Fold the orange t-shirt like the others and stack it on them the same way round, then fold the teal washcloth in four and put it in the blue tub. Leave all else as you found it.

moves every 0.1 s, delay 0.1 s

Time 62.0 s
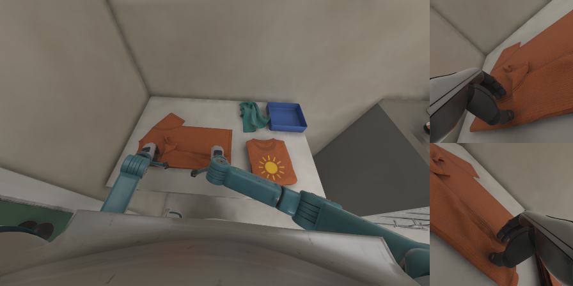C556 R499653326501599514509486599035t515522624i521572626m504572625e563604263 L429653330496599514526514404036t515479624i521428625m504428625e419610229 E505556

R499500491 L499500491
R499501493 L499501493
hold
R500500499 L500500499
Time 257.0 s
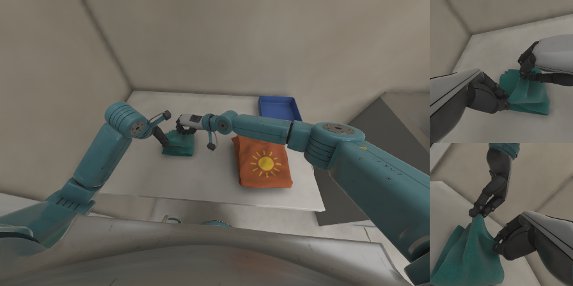C556 R464621345455588518419452533000t517541623i522557625m504553623e565571294 L450618328535593490554471421000t515459625i523447627m505457623e404600263 E505556

R492508507501499502500e485517491 L492509501499495500500
R493508507501499502500 L493509501499495500500
R493508509501500502500 L494509502499495501500
R494508510501500502500 L494509504499495501500
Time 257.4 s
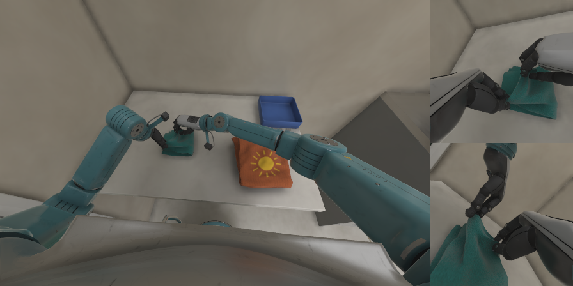C556 R460624348452586518420449531000t517541623i522557625m504553623e557579290 L446623329535593491560470426000t515459625i523447627m505457623e404600261 E505556

R495507509 L495509505499496500500
R496507509502500501500 L496508505499496500500
R497506509502500502500 L497507504
R499505507e487500498 L498505504500498500500
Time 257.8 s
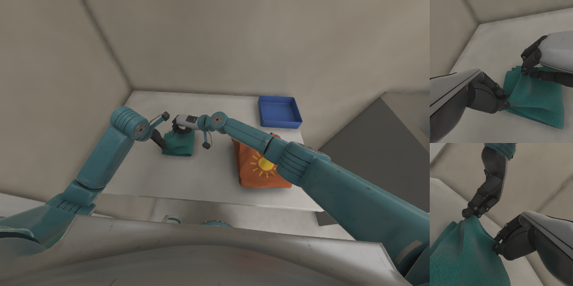C556 R458627350450585519421447530000t517541623i522557625m504553623e551582288 L445626331536593492564469430000t515459625i523447627m505457623e405601261 E505556

R500502505e494497501 L499503502
Re498498501
R501501502 L500501499
hold
hold
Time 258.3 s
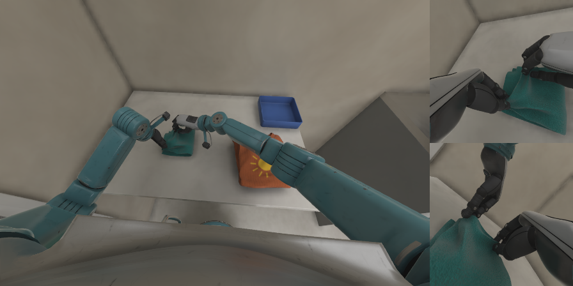C556 R457628352449584519421446530000t517541623i522557625m504553623e548582287 L444627332536593492565469431000t515459625i523447627m505457623e405601261 E505556

R501501504 L500502501499499499500
R500502506501500501500 L500503504
R500503508501500502500e490498500 L499503506499499499500
R500504508e489496501 L499503506499499499500
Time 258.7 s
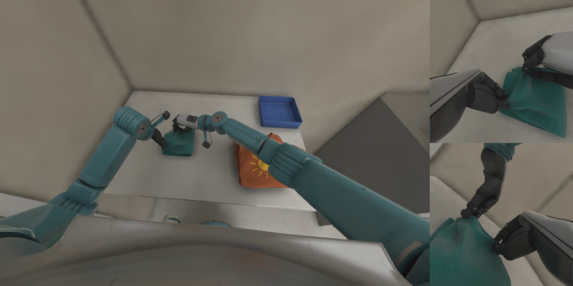C556 R457628353448583519422445529000t517541623i522557625m504553623e546582287 L444628333537593492566468432000t515459625i523447627m505457623e406601262 E505556

R501503508501501501500e488495500 L499503506498498499500
R500502506501501501500e489495500 L500503505i496522490
L499502503500499499500t502479491i497516493m500500499
Lt501490496i498508496m499496501
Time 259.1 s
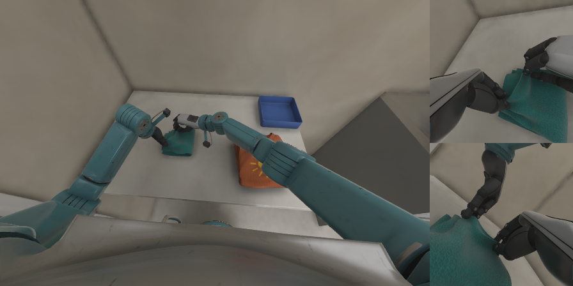C556 R457629355447582520423443529000t517542623i522557625m504553623e541580287 L444629336538592491567466434000t515459625i523446627m505456623e407601264 E505556

L498499501t500504499i498495500m500487503
L498499501t499501500i497502499m499492503
R500500501 L498499502t500508500i497498498m499489502
L498500502t500505500i498501498m499495501
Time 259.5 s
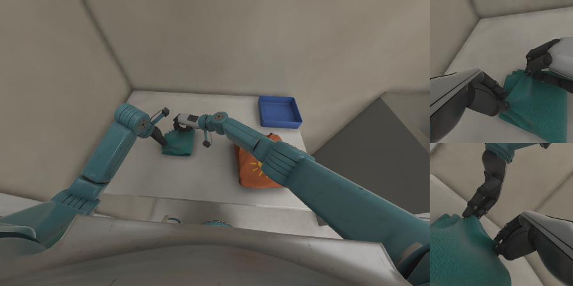C556 R457629355447582520423443529000t517541623i522557625m504553623e541580287 L443628336539592492567466434001t515461625i521443626m504447625e407601264 E505556

L498500501t500509499i499495497m500489500
L498499501t500502500i500499498m500493501
L498499501t500506500i500494498m500488500
L497499502i500495499m500489501
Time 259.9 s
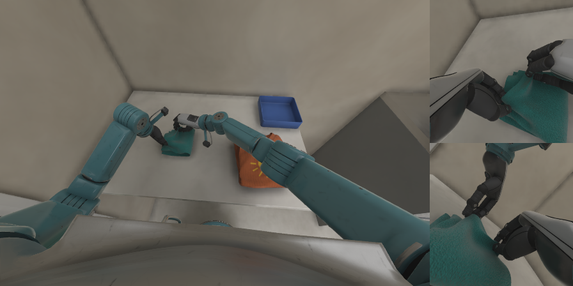C556 R457629355447582520423443529000t517542623i522557625m504553623e540580287 L443628337539592492567466434014t515467624i521438624m504439625e407601264 E505556

L493497502m500490500
L489495503i500499500m500493501
L488493503500502500500m500496501
L488493502501503501500t500498500i500496501m500496501
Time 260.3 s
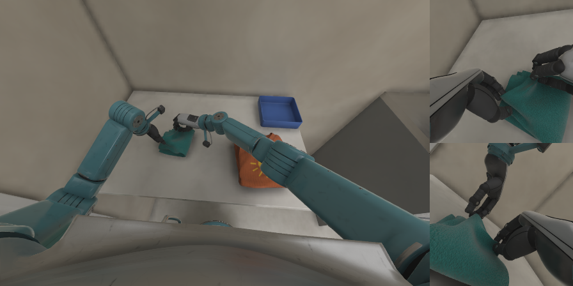C556 R457629355447582520423443529000t517542623i522557625m504553623e540580287 L440627338539592491567466434026t515471624i521431624m504430625e405600264 E505556

L489492501503506501500t501493499i500501500m500501500
L490491500504508501500t500502500i500502501m500505500
L491491500504510501500m500505500
L491491499504511501500t500506501m500502500
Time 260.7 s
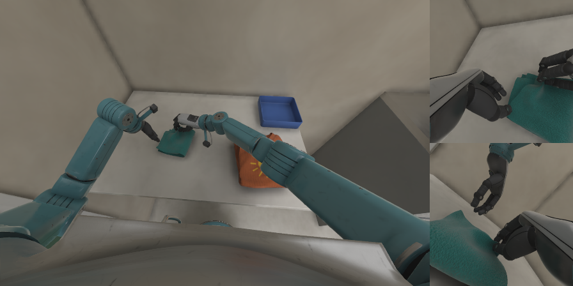C556 R457629356447582520423443529000t517542623i522557625m504553623e541580287 L435623338536593492560470426023t515469624i521431625m504431625e401598263 E505556

L492491499504510501500e483491494
L493491498504510501500t500503500e484491494
L494491497504510501500
L495492496504510501500i500499500m500499500
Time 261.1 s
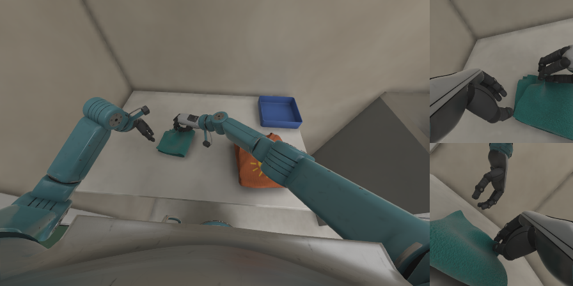C556 R457629355447582520423443529000t517542623i522557625m504553623e541580287 L432620338533594492549475416027t515474624i521432625m504432625e394594261 E505556

L497492495504509501500
L498493494503508501500t500501500
L498494495503507501500i500499500
L499496496502505501500
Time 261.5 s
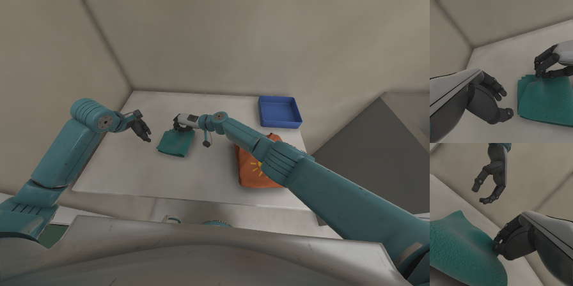C556 R457629355447582520423443529000t517542623i522557625m504553623e541580287 L430616335531595493538481409029t515475624i521431625m504431625e390592257 E505556

L500498497501503500500
hold
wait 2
R499500500t501519492i498484493m500496498
R499499501t500509497i499491497m501500500
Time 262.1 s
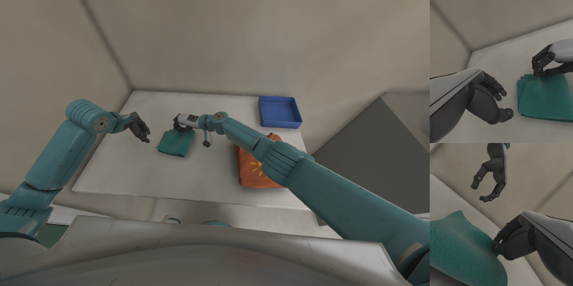C556 R457629355447582520423443529000t517542623i522557625m504553623e541580287 L430616334530595493534482408030t515476624i521431625m504431625e388591256 E505556

R498499501t499498500i500499499m500504501
R498499501t499493502i500502500m500506502
R498499500t498490501i500504499m500508501
R498499501t499492501m500505501e498496502
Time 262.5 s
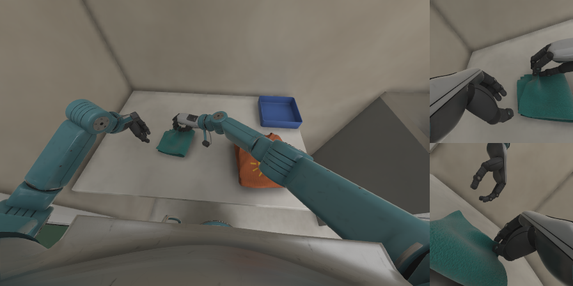C556 R456629356447582520423443529003t516539624i521558625m504557625e539579287 L430616335530595493534482408030t515476624i521431625m504431625e388591256 E505556

Rt500494500i500505500m500505500e497495502
R498500501t500498500i500503501m500502500
R498499500t500497500i500504501m500504500
R498499501
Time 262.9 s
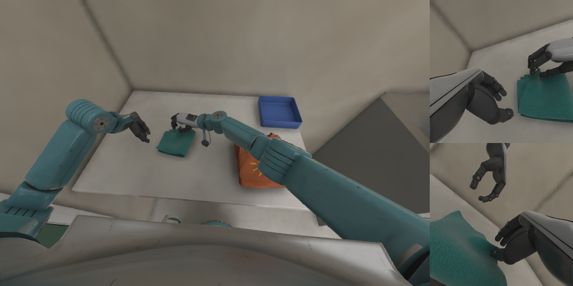C556 R455629356447582520423443529017t515530624i521563625m504563625e538578288 L430616335530595493534482408030t515476624i521431625m504431625e388591256 E505556

R498499501t500496500i500504500m500504500
Rt500498500i500502500m500502500
R499500501t500495500i500505500m500504500
R499499501t500498500i500502500m500502500
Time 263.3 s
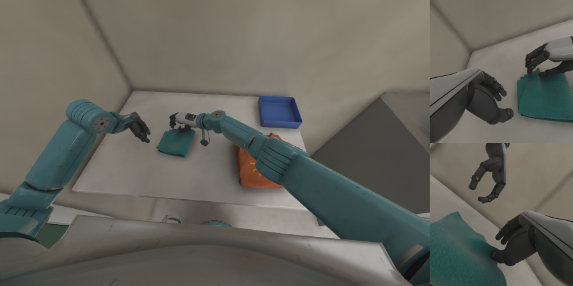C556 R455629356447582520423443529025t515527624i521567626m504567625e536577288 L430616335530595493534482408030t515476624i521431625m504431625e388591256 E505556

R499496501t500496500i500504500m500504500
R500493500500500499500t500498500i500501500m500502500
R502490500499500498500t500496500i500503500m500503500
R503489499499500497500t500498500
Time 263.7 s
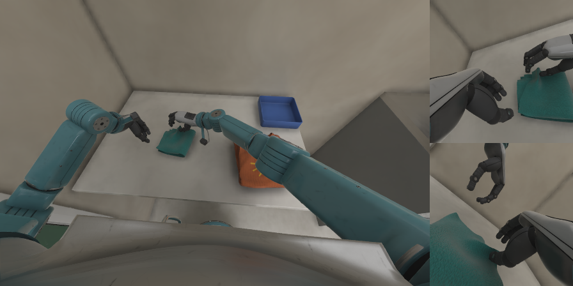C556 R454627357447583520423444529032t515524624i521571626m504571625e538576288 L430616335530595493534482408030t515476624i521431625m504431625e388591256 E505556

R503490498499500497500t501496500i500504500m500504500
R503491497499499497500t501498500i500502500m500502500
R504490497499499497500t500496500i500504500m500504500
R505490495498499496500t500498500i500502500m500502500
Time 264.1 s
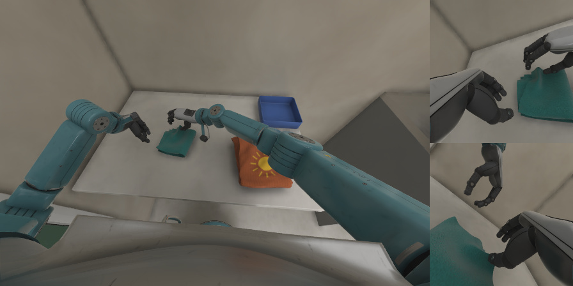C556 R456623356451585519420448530039t515520624i522574626m504574625e545575291 L430616335530595493534482408030t515476624i521431625m504431625e388591256 E505556

R507491494498499496500t500496500i500503500m500503500
R508493492499499496500t500498500
R508494490499499496500t500496500i500503500m500503500e518482510
R508494490498499497500t500498500m500502500e516481509
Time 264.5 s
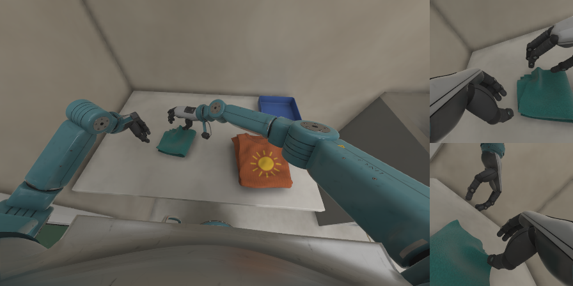C556 R459619353456588517417453530045t515517624i522577626m504577625e552569295 L430616335530595493534482408030t515476624i521431625m504431625e388591256 E505556

R508495490498499497500t500496500i500503500m500503500
R508497490499499497500t500498500
R507498491499499497500t500497500i500502500m500502500
R506499492499499498500
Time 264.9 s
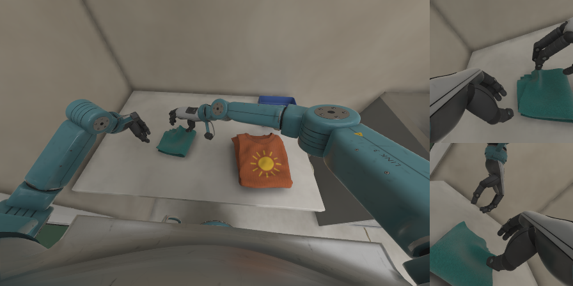C556 R463617348460591514414458530052t515513624i522580626m504581625e559560299 L430616335530595493534482408030t515476624i521431625m504431625e388591256 E505556

Rm500501500
hold
hold
R501503498499499499500
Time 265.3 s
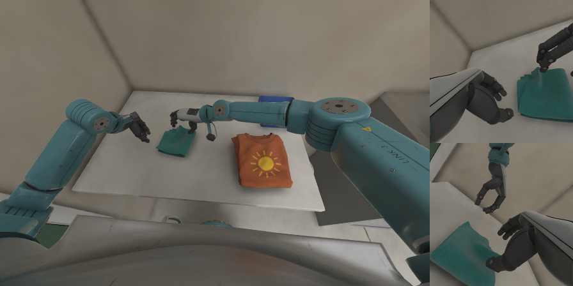C556 R464617347461591513414459529054t515512624i522581626m504582625e560559299 L430616335530595493534482408030t515476624i521431625m504431625e388591256 E505556

R503506496499499498500t500501500m500499500
R504508496499499497500
R504508496499499496500
R503510495499499496500t500505500i499497500m500499500
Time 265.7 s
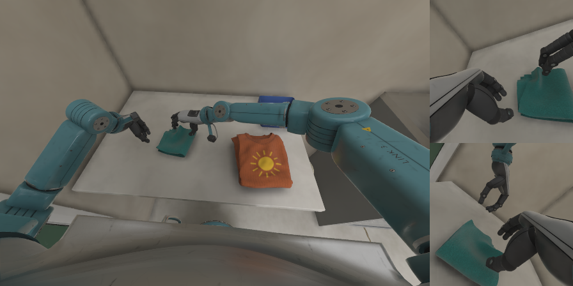C556 R465620345464593511412462529053t515512624i522581626m504581625e560558300 L430616335530595493534482408030t515476624i521431625m504431625e388591256 E505556

R503511495499498496500t500501500i499500500
R503512495499498496500t500504500i500497500m500498500
R503513496499498496500t501500500i500499500m500499500
R501514496498498496500t501500500m500499500
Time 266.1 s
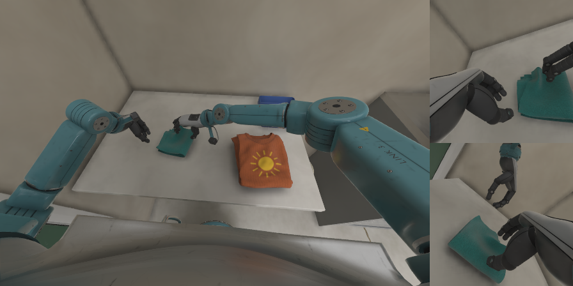C556 R466624343469595510409467527050t515515624i521580626m504580625e560558299 L430616335530595493534482408030t515476624i521431625m504431625e388591256 E505556

R500514497498499496500t500499500
R500514498499500496500
R500513498
R499512498500500498500
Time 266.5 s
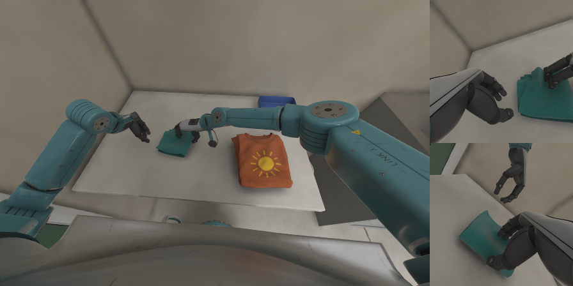C556 R467630342474596507407473527049t515515624i521579626m504579625e557561299 L430616335530595493534482408030t515476624i521431625m504431625e388591256 E505556

R499511499
R500510499
R500508499500500499500t500502500i500498500m500498500
R499504501500500500500t500504500i500496500
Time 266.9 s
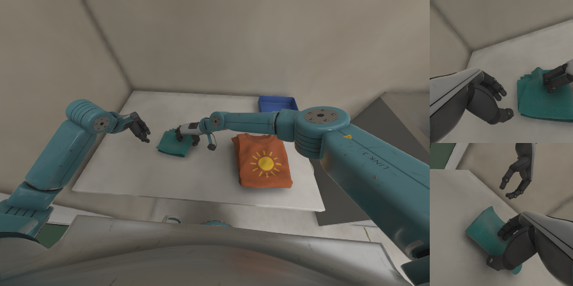C556 R467635341476597507407475527049t515515624i521579626m504579625e555564298 L430616335530595493534482408030t515476624i521431625m504431625e388591256 E505556

R498502501500500501500t500502500i500497500m500498500
R498501500500500502500t500502500i500497500
R498501501501500502500t500509499i500493499m500496499
R498501501501500502500t501516498i500489498m500494499
